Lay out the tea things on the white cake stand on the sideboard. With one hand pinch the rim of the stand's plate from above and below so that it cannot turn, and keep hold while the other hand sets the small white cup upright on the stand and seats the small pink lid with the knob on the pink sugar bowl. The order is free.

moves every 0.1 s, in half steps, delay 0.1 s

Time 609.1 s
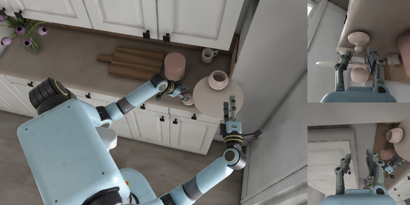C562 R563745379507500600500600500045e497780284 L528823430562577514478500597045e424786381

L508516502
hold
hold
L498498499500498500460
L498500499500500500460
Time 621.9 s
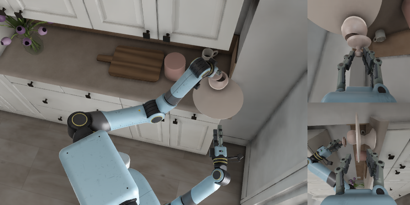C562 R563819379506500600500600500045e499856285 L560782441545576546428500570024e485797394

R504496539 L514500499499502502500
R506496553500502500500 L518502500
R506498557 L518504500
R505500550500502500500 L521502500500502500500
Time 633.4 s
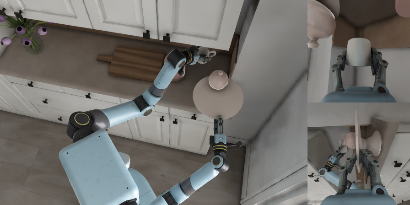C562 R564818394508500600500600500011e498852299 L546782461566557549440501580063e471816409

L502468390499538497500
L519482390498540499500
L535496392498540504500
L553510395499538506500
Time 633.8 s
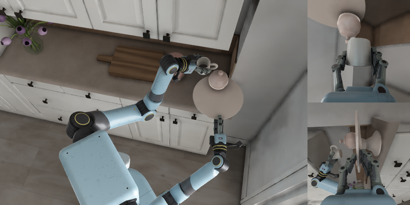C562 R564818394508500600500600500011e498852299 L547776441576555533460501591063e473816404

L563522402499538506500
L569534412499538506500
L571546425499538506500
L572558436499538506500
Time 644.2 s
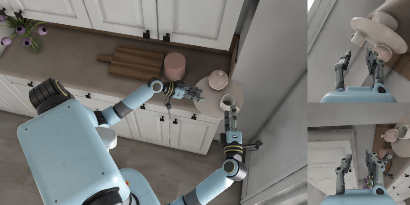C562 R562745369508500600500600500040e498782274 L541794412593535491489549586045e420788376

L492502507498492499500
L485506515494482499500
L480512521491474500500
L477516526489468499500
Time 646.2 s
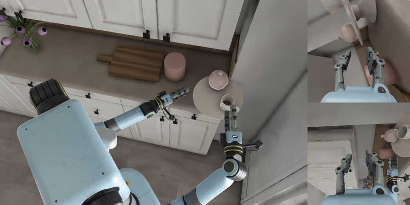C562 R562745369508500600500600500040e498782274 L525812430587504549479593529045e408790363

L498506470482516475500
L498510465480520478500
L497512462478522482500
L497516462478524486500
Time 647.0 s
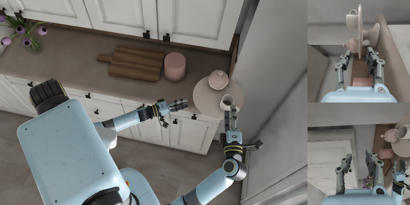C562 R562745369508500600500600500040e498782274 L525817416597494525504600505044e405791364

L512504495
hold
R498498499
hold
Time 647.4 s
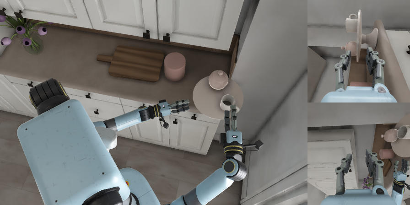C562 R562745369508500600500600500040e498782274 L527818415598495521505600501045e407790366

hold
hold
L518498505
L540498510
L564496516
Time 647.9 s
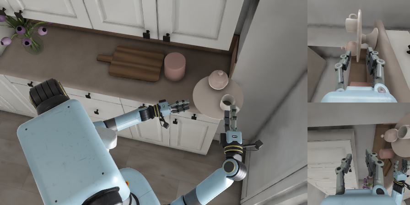C562 R562745369508500600500600500040e498782274 L528818416598495521505600501045e408790366

L575500517500502500500
L577498518
L569500514
L555498511499500502500
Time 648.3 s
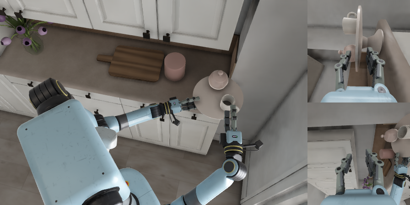C562 R562745369509500600500600500040e498782274 L542818419598494521506600502045e423787373

L539500507
L520500504
hold
hold
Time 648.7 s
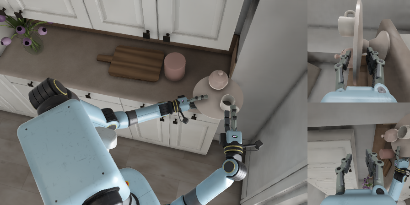C562 R562745369508500600500600500040e498782274 L551817421598494521506600501045e432783377

L498500499500500500460
L498500499500500500460
L500500500500500500460
L500500500500500500464
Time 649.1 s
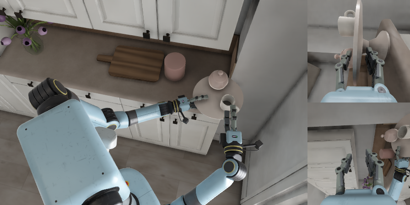C562 R562745369508500600500600500040e498782274 L551817421598494521505600501036e432783377

hold
hold
hold
hold
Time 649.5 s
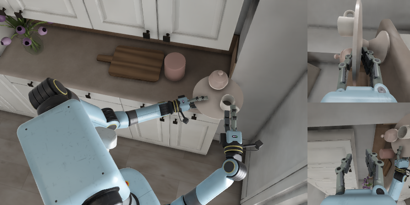C562 R562745369508500600500600500040e498782274 L551818421598495521505600501016e433783377

L498496499
L498492499500500496500
L500488500503500490500
L500484500503500486500
L500478500504500484500
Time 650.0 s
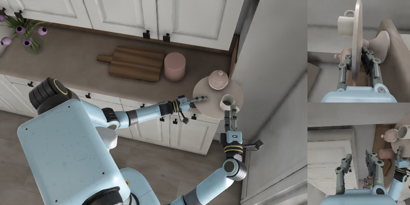C562 R562745369508500600500600500040e498782274 L551818421598493521507600501016e433783377

L498476499505500482500
L498478499505500482500
L496482498
hold
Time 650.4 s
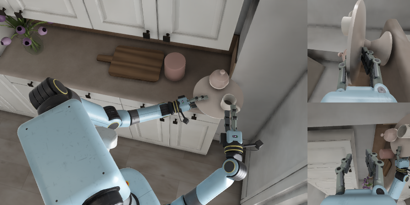C562 R563745369508500600500600500040e498782274 L551816421597484521515599503016e435782379

hold
hold
L493478496
L486468497
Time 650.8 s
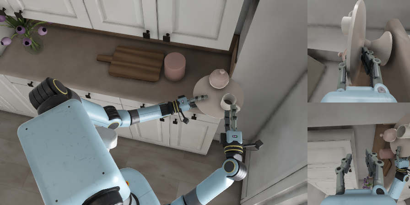C562 R563745369508500600500600500040e498782274 L552815421597484521515599503016e434782378

L474458498
L466448500
L452446504503498490500
L442448508
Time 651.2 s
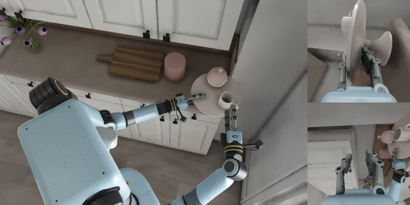C562 R563745369508500600500600500040e498782274 L547810421597486521514599503016e427786375

L428458512503498490500
L420462514503498490500
L416472517503496490500
L416478517
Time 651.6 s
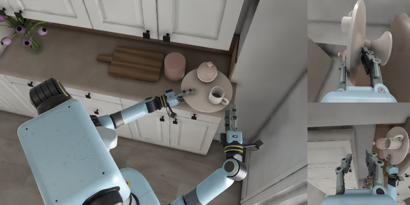C562 R563745369508500600500600500040e498782274 L531802424596485524515599503016e407790371

L415482519505498491500
L417484520504498493500
L416484521504496493500
L416486521
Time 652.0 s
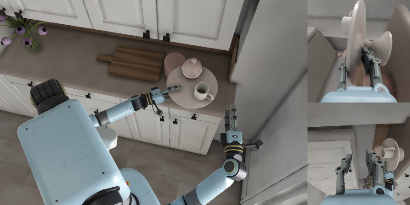C562 R562745369508500600500600500040e498782274 L513801429595484526515599503016e391790373

L415488523504498493500
L418490527504496493500
L419490529
L420492532504498493500
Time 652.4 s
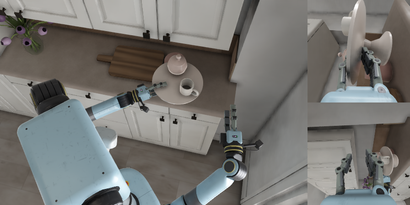C562 R562745369508500600500600500040e498782274 L496800434594484529516599504016e374786378

L422492536504498493500
L424492541504496493500
L426494547504496493500
L428494550504496493500
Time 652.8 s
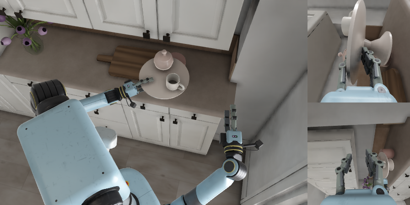C562 R562745369508500600500600500040e498782274 L482800440594484531515599505016e364781384

L431492554
L433490558504496493500
L436490561
L438490562503496495500
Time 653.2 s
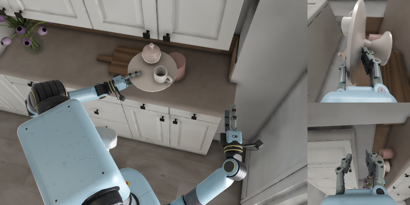C562 R562745369508500600500600500040e498782274 L467800451593484533516599505016e354773394

L440490566503496495500
L444496568
L451502571
L456510574505496496500
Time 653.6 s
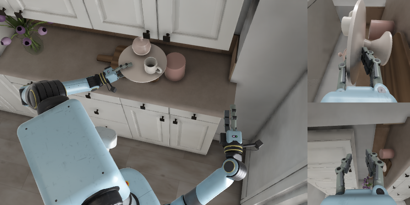C562 R562745369508500600500600500040e498782274 L455801465592484535515599505016e350765403

L465518570504494497500
L472524562
L482524551502498496500
L488522544
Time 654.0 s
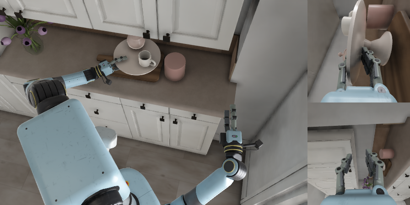C562 R562745369508500600500600500040e498782274 L447806479592485536514599505016e355766408

L494518533502496496500
L495512522
L497504510
hold
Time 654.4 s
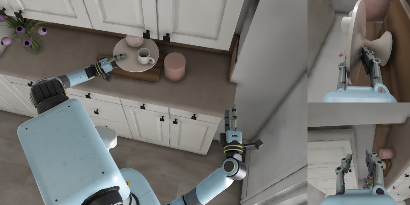C562 R562745369508500600500600500040e498782274 L446812487592487537512599504016e363769410

hold
L500492500504500493500
hold
L501490498505500491500
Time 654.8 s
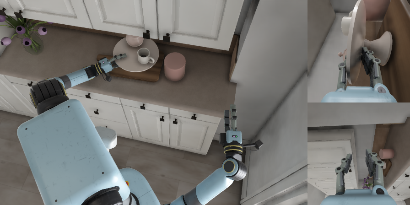C562 R562745369508500600500600500040e498782274 L446812487592487537513599504016e364770410

hold
hold
hold
L499492497505500491500
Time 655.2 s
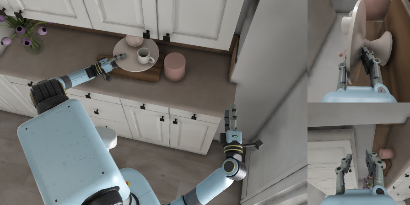C562 R562745369508500600500600500040e498782274 L446812487592486537514599505016e365770410

L499494497
L500500496503500495500
L502502496501498498500
L502504496501500498500
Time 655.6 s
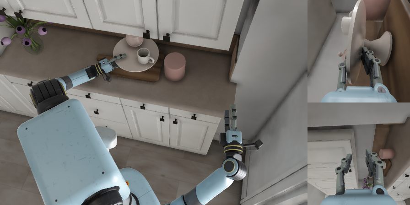C562 R562745369508500600500600500040e498782274 L446813487591484537515599506016e366771410

L501510498499500502500
L501494498503500495500
L500492500
hold
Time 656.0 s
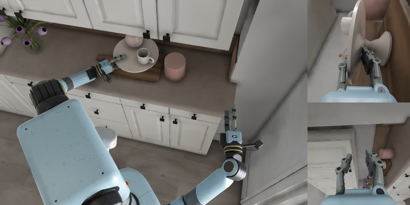C562 R562745369508500600500600500040e498782274 L446813487591483537516599506017e367771410

hold
L499494497
hold
L499496497499500502528
hold
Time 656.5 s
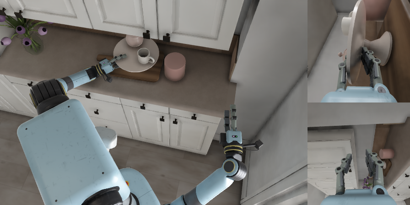C562 R562745369508500600500600500040e498782274 L446813487591483537516599506016e367772410

hold
hold
L500504500
hold
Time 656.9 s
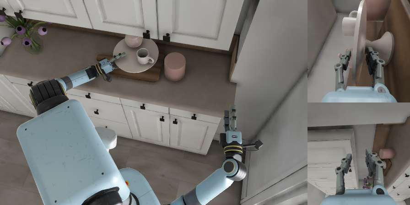C562 R562745369508500600500600500040e498782274 L446813487591484537515599505045e366771410

L496500498
L481498492501500503500
L461498484500500504500
L439500474497500505500
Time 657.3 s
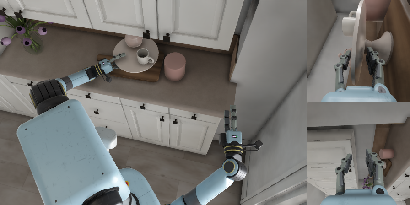C562 R562745369508500600500600500040e498782274 L444813486592485537514599506045e365771410

L422500468497500505500
L409498463496500507500
L402498459498500508500
L403498460498500508500
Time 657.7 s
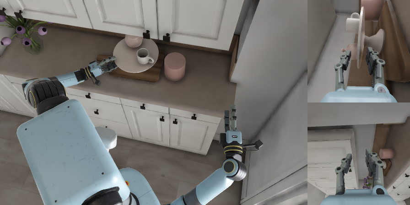C562 R562745369508500600500600500040e498782274 L429813480592490538509600503045e351763408

L409498463498500508500
L426498470497500505500
L442498476498500504500
L466498487
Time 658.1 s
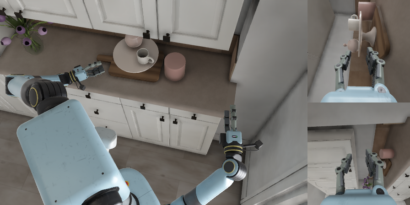C562 R562745369508500600500600500040e498782274 L411813472592497538503600501045e339751407

hold
hold
hold
hold
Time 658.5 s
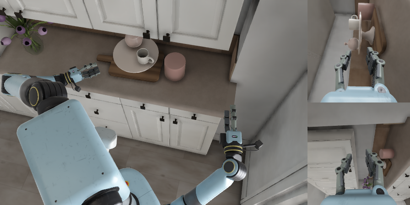C562 R562745369508500600500600500040e498782274 L406813471592498538502600501045e337749406

hold
hold
hold
hold
